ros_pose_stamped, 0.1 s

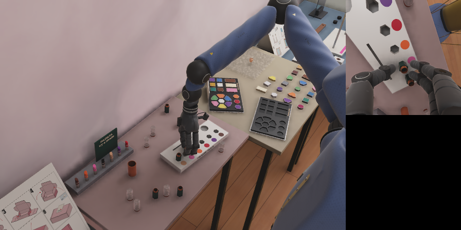R 628 -155 54, -9 16 -98, -78 61 17, 33, tips 0 -30 177, 15 26 178, -15 25 178. Camera 105 819 1211, 39 -64 -66, -83 -56 4
pose: {position: {x: 0.6277, y: -0.1547, z: 0.0543}, orientation: {x: 0.433, y: -0.896, z: -0.094, w: 0.005}}
gripper: {position: 0.0334}
thumb: {thumb_x: 0.0000, thumb_y: -0.0304, thumb_z: 0.1767}
index: {index_x: 0.0152, index_y: 0.0257, index_z: 0.1782}
middle: {middle_x: -0.0152, middle_y: 0.0251, middle_z: 0.1779}

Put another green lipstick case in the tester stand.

pose: {position: {x: 0.6268, y: -0.1440, z: 0.0799}, orientation: {x: 0.437, y: -0.895, z: -0.092, w: 0.005}}
gripper: {position: 0.0305}
thumb: {thumb_x: 0.0000, thumb_y: -0.0273, thumb_z: 0.1767}
index: {index_x: 0.0152, index_y: 0.0258, index_z: 0.1786}
middle: {middle_x: -0.0152, middle_y: 0.0248, middle_z: 0.1780}
